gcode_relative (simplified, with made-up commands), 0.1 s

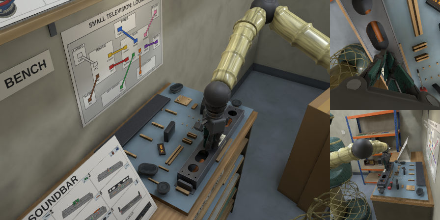R 615 -96 87, 0 0 -100, 47 -88 0, 8. Base. Camera 631 727 897, 15 -77 -62, -98 -18 -1

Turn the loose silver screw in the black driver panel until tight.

G91 G1 X0.1 Y2.4 Z0.0 A-0.1 B0.1 C-11.3 S0.0
